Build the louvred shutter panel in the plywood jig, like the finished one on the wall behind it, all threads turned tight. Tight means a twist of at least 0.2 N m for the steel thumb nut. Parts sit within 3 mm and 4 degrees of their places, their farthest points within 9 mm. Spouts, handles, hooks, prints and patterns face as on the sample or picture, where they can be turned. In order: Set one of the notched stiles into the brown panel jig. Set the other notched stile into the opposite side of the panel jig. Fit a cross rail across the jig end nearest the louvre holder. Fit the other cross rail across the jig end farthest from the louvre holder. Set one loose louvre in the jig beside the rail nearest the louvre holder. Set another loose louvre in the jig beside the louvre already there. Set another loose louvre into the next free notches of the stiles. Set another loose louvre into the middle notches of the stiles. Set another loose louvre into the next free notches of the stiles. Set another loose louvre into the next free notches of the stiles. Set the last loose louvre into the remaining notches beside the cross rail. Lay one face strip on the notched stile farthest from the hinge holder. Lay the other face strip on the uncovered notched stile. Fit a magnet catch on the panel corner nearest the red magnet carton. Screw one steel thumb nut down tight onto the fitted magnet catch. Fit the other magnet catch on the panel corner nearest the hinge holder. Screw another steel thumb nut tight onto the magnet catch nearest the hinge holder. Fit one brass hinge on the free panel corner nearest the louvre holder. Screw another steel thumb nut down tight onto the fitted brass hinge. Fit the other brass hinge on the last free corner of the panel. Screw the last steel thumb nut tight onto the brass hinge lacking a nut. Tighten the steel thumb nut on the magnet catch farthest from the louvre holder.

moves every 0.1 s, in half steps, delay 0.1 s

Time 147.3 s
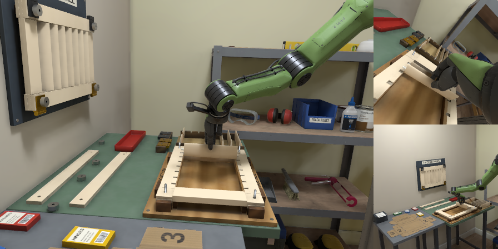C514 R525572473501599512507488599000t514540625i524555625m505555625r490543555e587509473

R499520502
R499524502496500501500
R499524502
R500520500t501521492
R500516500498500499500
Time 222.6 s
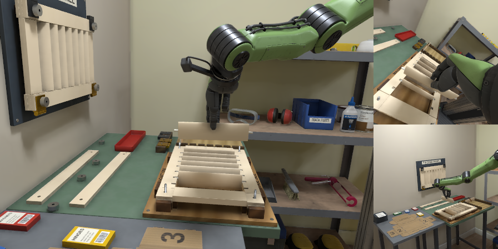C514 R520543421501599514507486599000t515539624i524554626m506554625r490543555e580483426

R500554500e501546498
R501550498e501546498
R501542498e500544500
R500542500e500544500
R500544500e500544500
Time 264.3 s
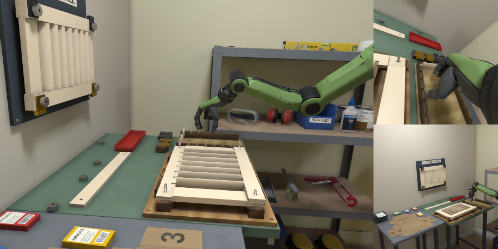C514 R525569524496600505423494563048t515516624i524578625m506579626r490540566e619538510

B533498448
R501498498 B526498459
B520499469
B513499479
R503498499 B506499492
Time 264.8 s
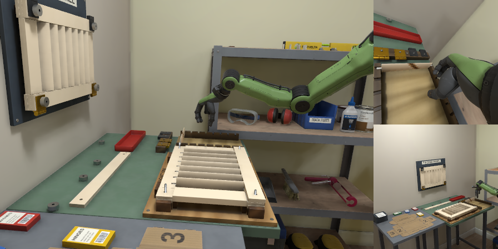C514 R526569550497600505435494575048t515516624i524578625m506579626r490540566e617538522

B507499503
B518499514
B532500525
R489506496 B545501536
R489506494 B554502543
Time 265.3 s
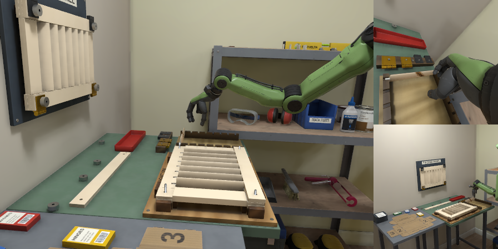C514 R513569543496600505432494573048t515516624i524578625m506579626r490540566e607538520

B560502546
R501498498500500500500 B561502548
B558503546
B553502543
B545502534
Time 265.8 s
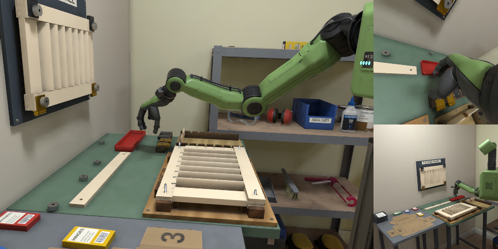C514 R466569507496600504421495561048t515516624i524578625m506579626r490540566e564538501

B533501526
R506496502 B519501516
R509496505
hold
hold
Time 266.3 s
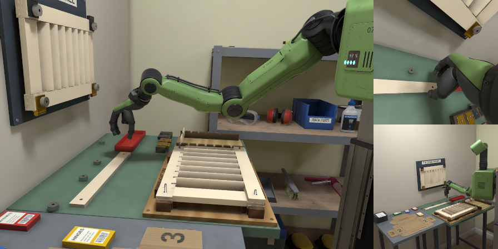C514 R450570491496600504417494555048t515516624i524578625m506579626r490540566e544538489

hold
R497502497500500500500
hold
hold
R495498475498492499500
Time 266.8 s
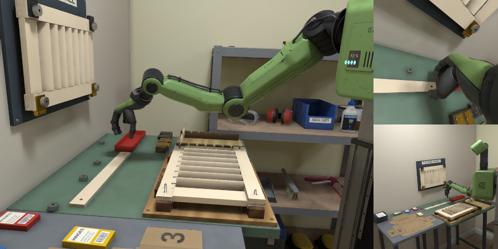C514 R450569492496600504417494556048t515516624i524578625m506579626r490540566e545538489

R486500445499482497500
R478500417499472497500
R473500401499468497500
R472500397498466499500
R473506401497468501500
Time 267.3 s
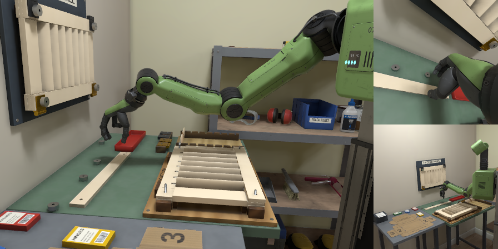C514 R445569473497600502407497537048t515516624i524578625m506579626r490540566e541538480

R481528421500472500500
R491548444501478498500
R497562463501484496500
R498564472503486499500
R500552481502488501500
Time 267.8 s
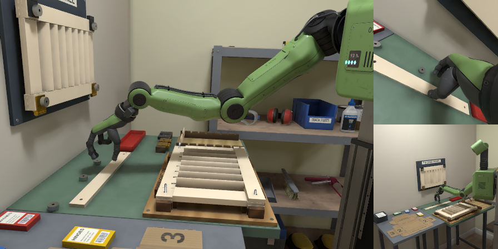C514 R442580457499600502401498515048t515516624i524578625m506579626r490540566e539538468

R500538485502492501500
R501520492500496500500
hold
hold
R500512500
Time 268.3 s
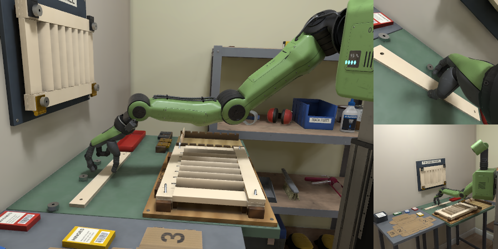C514 R442587454498600503401498510048t515516624i524578625m506579626r490540566e539538465

R498526499
R498526499498500499500
R500518500
R502510501
R502504501
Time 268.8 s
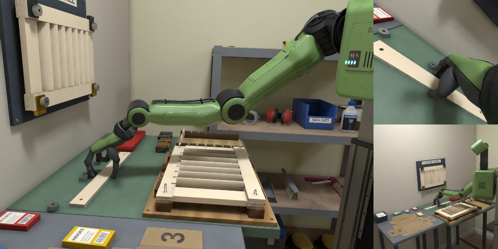C514 R441592454498600502401498510048t515516624i524578625m506579626r490540566e539538465

Rt500499500
hold
Rt500504500i500496500m500495500
Rt500505500i500495500
Rm500495500
Rt500505500i500495500m500495500
Ri500496500m500495500
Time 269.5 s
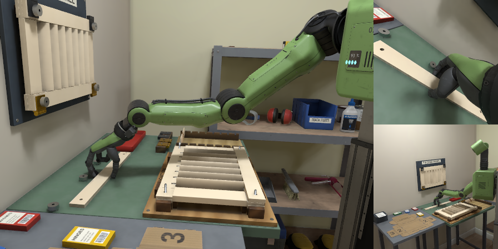C514 R441592454499600502401498510041t515518624i524574625m506574625r490540566e539538465

Rt500505500i500496500m500494500
Rt500502500i499500500m500499500
Rt501514498i499495499m500495498r500500498
Rt502526493i499490497m500489495r500500497
Rt503533490i499486496m500485494r500500497
Rr500500497
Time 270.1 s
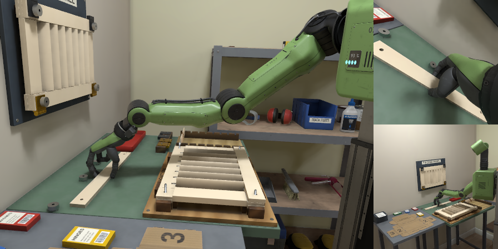C514 R441592454499600502401498510035t515520624i523570625m506570625r490540564e539538465

Rt503532490i498485496m499484494r500500497
Rr500500497
Rr500500497
hold
R499502502r500501497
R499492502
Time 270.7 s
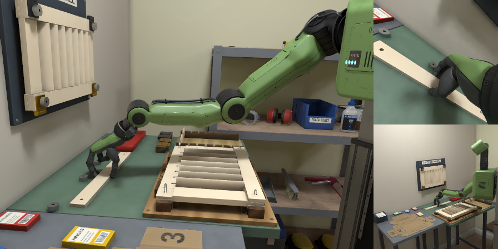C514 R441592454499600502401498510034t515521624i523570625m506570625r490540559e539538465

R501476503502500501500
R506446502r500501499
R511422499501502503500
R520406498501504504500
R528404498501504504500r500501499
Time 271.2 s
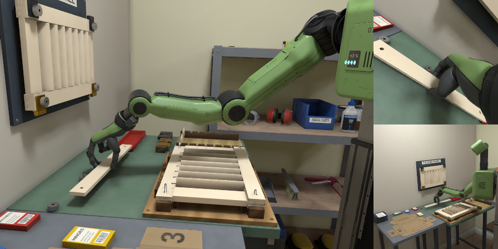C514 R442582454498600503401497511034t515521624i523570625m506570625r490542556e540539466

R543414497501502504500
R560430496501502503500
R580460494
R595486493501500496500
R604500491501498496500
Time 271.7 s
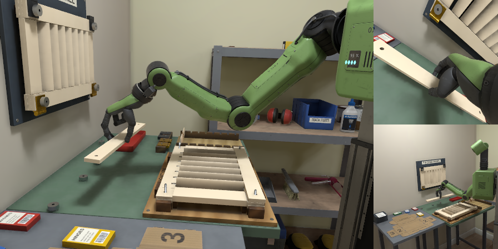C514 R456562453494600504401493513034t515521624i523570625m506570625r490543556e547545472

R604502491501496498500
R602504489500494500500
R600508490498494499500
R585522491499496497500
R564534495497498495500
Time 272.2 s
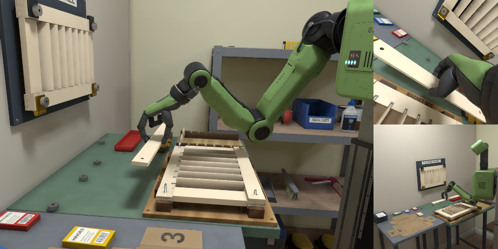C514 R484562451494600504401494510034t515521624i523570625m506570625r490543556e564556478

R543534497498498493500
R528526498
R515516499
hold
R501500498
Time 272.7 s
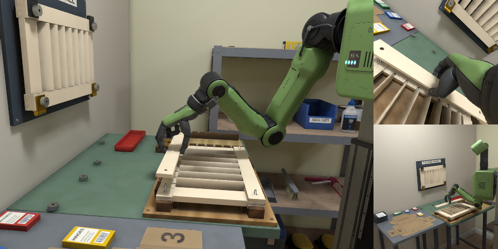C514 R495569451497600502400497508034t515521624i523570625m506570625r490543555e575560481

R499498497501500498500
hold
R500500500
hold
R500504500
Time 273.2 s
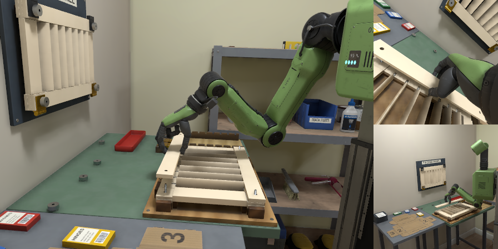C514 R495569450498600502400498508034t515521624i523570625m506570625r490543555e574560480

R500508500
R499512497501500498500
R499514497501500496500
R499514497501500496500
R499514497501500496500
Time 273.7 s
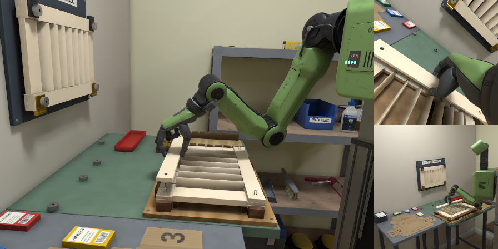C514 R495572450500600502400499508034t515521624i523570625m506570625r490543555e575560480

R498514499
R498512499
R500508500500500500500
R500504500
hold
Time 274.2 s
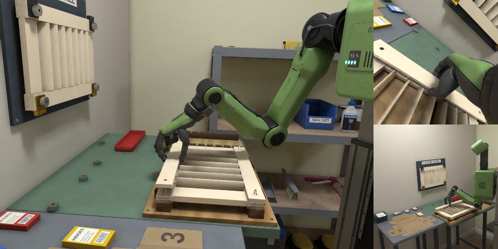C514 R494575450501600502400501508034t515521624i523570625m506570625r490543555e575561479

Rt502532489i499485496
hold
hold
R502502501
R502504501
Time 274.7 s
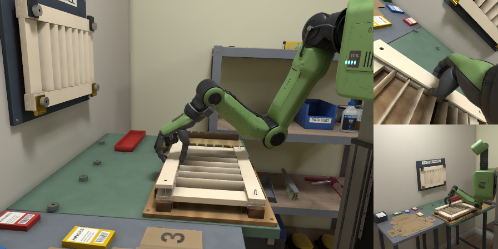C514 R494576450501600502400501508034t515521624i524570625m506570625r490543555e575561479

R502506501
R500506500
hold
R501500498
hold
hold
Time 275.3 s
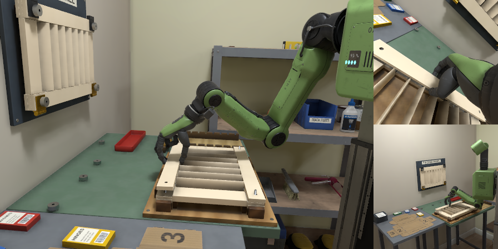C514 R495577450502600502400501508034t515521624i524570625m506570625r490543555e576561479

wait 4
R501498498500500500500
hold
hold
hold
R500506500499500502500
R500512500
R500512500498500499500
R500510500
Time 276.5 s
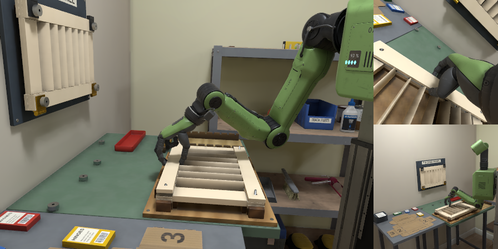C514 R495579450501600502400501508034t514521624i524570625m506570625r490543555e577561480

R500510500
R500508500
hold
R501502498
hold
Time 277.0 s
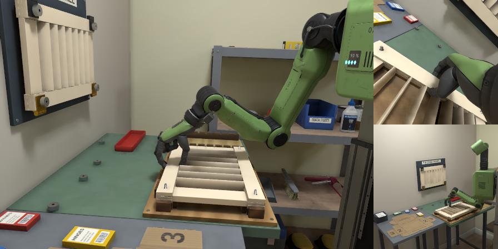C514 R494581450501600501400501508034t514521624i524570625m506570625r490543555e578562480

hold
Rt502524494i499489498m499488496
Rt500508499i500496500m500496499
Rt500499500i500501500m500501500
Rt500498500i500502500m500502500
Rt500497500i500503500m500503500
Rt500497500i500504500m500504500
R500500500t500496500i500506500m500505500r500498505
Rt501498500i500503500r500497506
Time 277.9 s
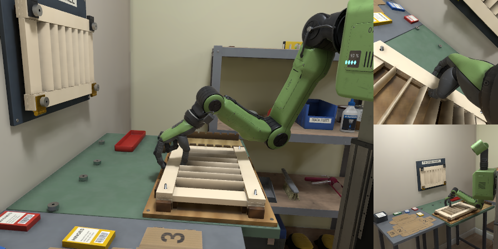C514 R495581450501600501400501508042t514517624i524574625m506574626r490543555e578562480

Ri500502500r500498508
hold
Rt500501500r500500504
hold
hold
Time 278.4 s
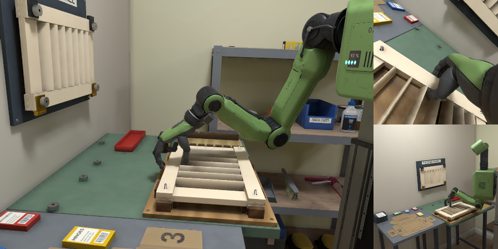C514 R494581450501600501400501508047t515515624i524578625m506578626r490540565e578562480

R500490500
R500478500
R500470500502500501500
R500470500501500503500
R500482500
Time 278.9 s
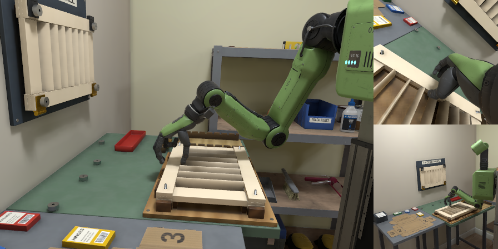C514 R494576450501600502400501508047t515516624i524578625m506578626r490540566e576561479

hold
R500498500
hold
hold
Rt500497501i499504501m500496498
Rt500488501i497514501m499480487
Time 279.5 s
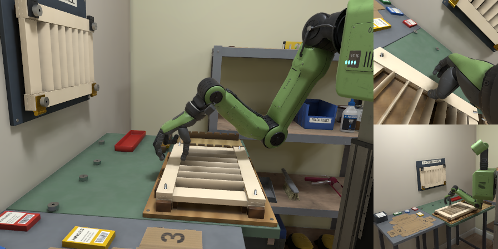C514 R494574450500600502400500508047t515516624i524578625m506578626r490540566e576561479

Rt500479500i495521500m499472471
Rt500477498i493519498m500473458
Rt500483497i494514497m501487465
Rm501495480
Rt500497499m501499492
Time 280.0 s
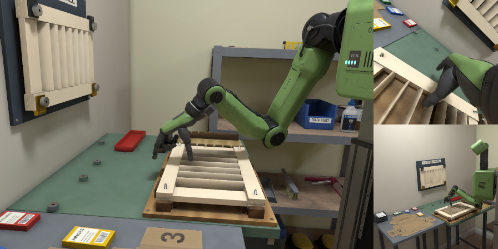C514 R494574450500600502400500508067t515491624i516602625m506544582r490540566e576561479

hold
hold
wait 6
R499498502500502500500t500502501i500497501
R494486517500510500500t500515502i500486502
R488476536500520500500t500517501i500484501
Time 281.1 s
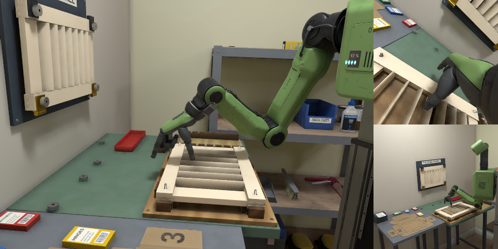C514 R494574450500600502400500510070t515489623i515604624m506543574r490540566e575561480

R487476555502528501500i500487500
R485482567503534499500t500510500i500489500
R486490571503536497500t500512500i500488500
R485496573503536497500i500492500m500500499
R485500573505536497500t500502500i500498500m499500500
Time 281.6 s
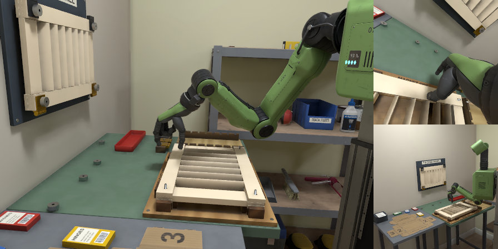C514 R491569466502600503407501538035t515512625i515580625m507543574r490540566e569556489

R485500573505538497500t500502500i500498500
R485498573504538499500t500505499i500492499m500500499
R486498571504536499500t501518497i502480497m501500497r500501498
R485500573504536499500t500503500i500497500m501500500r500500501
R485500573504538499500t500496501i499507501r500500501
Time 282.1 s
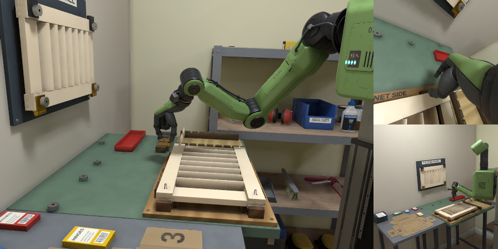C514 R487570486505600505426501567016t515524623i516566624m506543572r490541565e565549498

R485498573504538501500
R484498575504536501500
R485500579506536502500
R485500579504536501500
R484498581504536499500
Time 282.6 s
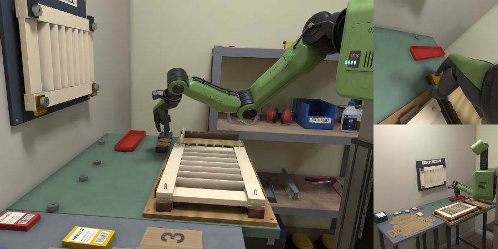C514 R483570506507600507454497589028t515517625i515577625m507543574r490540566e560542504

R483498585504536501500
R483500591503536503500
R485498598503536503500
R484498602501534504500
R483500604500532506500
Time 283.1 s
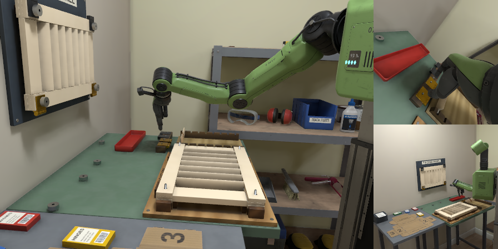C514 R478570531508599506486495599028t515517625i515577625m507543574r490540566e553534508

R486514594499526508500
R491528579498520508500
R497546556496512507500
R497556535496508507500
R500552519496504505500
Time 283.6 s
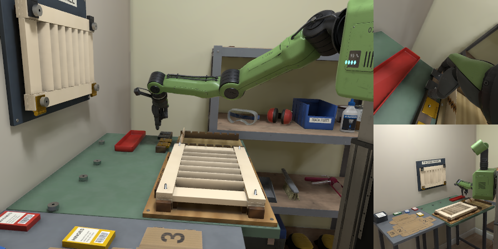C514 R476577552503600502507498600028t515517625i515577625m507543574r490540566e546525509

R500538513498502506500
R500520506
hold
R501500498
hold
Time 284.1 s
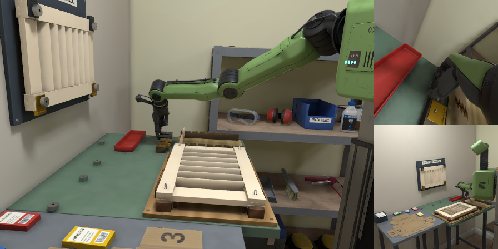C514 R475584554500600500508500600028t515517625i515577625m507543574r490540566e544525507

R501502498
R504512501
R508520502500502500500
R506522502499502502500
R502518501
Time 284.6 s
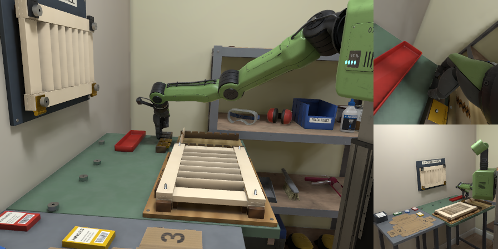C514 R476587555500600500509500600028t515517625i515577625m507543574r490540566e545526507

R500510500
hold
hold
Rt500506500i500496500
Rt500507500i500495500
Ri500495500
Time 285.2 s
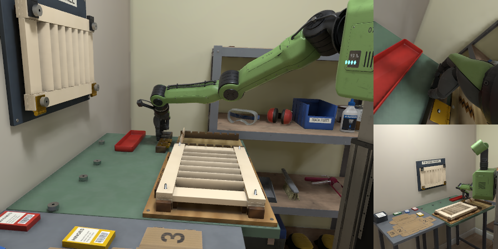C514 R476589555499600500509501600027t515518625i515576625m507543574r490540566e545526506

Rt500505500i500495500
Rt500505500i500495500
Rt500503499i501496499
Rt501510498i502490498m499500498r500500498
Rt501516496i502484496m500500497r500500497
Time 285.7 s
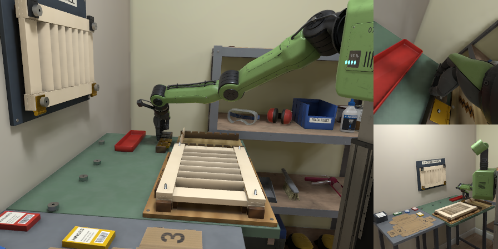C514 R476589555499600500509500600019t515524625i515571626m507543574r490540566e545526506

Rt501517495i502484496m500500497r500500497
Rt501518495i502483496m500500497r500500497
Rm500500497r500500497
Rm500500497r500500497
Rm500500497r500500497
